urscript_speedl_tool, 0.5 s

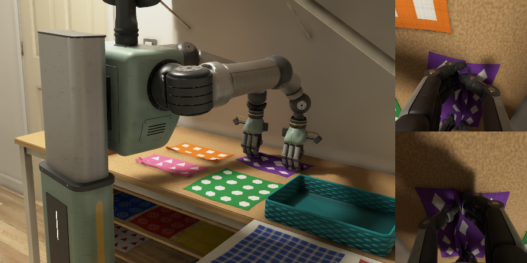R 374 576 1561, 0 100 -1, -61 -1 -79, 6, tips 0 -13 144, 23 12 146, 0 11 146, -23 14 146. L 235 572 1672, 0 100 0, 61 0 79, 0, tips 0 7 144, 23 -2 144, 0 -11 148, -23 -2 144. Base. Camera 1373, 1 28 96, 100 -3 0

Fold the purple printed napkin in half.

speedl(in_tool([0.000, 0.000, 0.000, 0.00, 0.00, 0.00]), a=5) # right
rq_move(255) # right
set_thumb([0.000, 0.025, -0.009]) # right
set_index([0.000, -0.015, -0.005]) # right
set_middle([0.000, -0.015, -0.005]) # right
set_ring([0.000, -0.013, -0.004]) # right
speedl(in_tool([0.000, 0.000, 0.000, 0.00, 0.00, 0.00]), a=5) # left
rq_move(255) # left
set_thumb([0.000, 0.000, 0.000]) # left
set_index([0.000, 0.000, 0.000]) # left
set_middle([0.000, 0.000, 0.000]) # left
set_ring([0.000, 0.000, 0.000]) # left
set_base([0.000, 0.000, 0.000])
